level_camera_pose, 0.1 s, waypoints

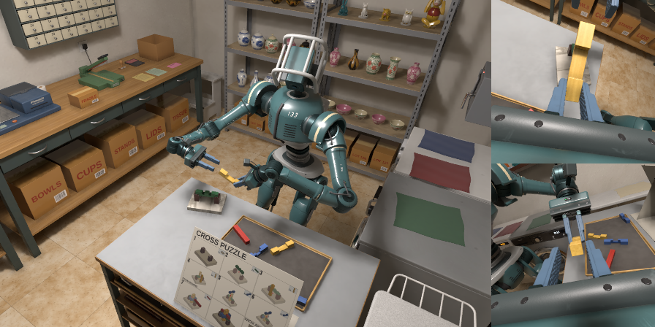R -110 905 1219, 89 21 -40, -42 7 -90, 40. L -4 962 1172, -68 64 36, 41 -8 91, 21. Base. Camera 1177, 2 59 81, 100 -3 0
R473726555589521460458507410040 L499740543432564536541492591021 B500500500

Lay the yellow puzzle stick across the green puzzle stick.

R474728554 L499740543432564536541492591000
